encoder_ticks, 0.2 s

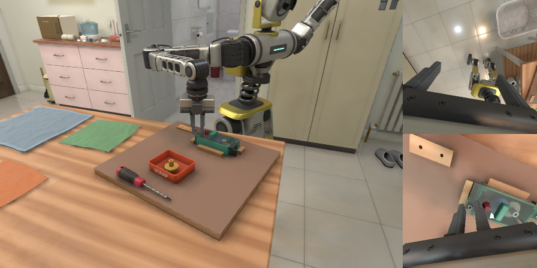R joints 95 136 -93 136 -93 93 41, 136 -465 1002, 0 0 -100, 66 75 0, 18. L joints -21 147 49 71 139 -114 28, 386 265 1376, 0 0 -100, 0 -100 0, 110. Torso joints 464. Base. Camera 733 -957 1400, -67 57 -47, 65 76 0
3126,3600,986,3593,995,3101,2511,18,1815,3717,2610,2858,3629,751,2363,110,464,0,0,2048

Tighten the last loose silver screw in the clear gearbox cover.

3121,3600,992,3594,999,3099,2193,18,1814,3719,2610,2855,3629,750,2362,110,462,0,0,2048
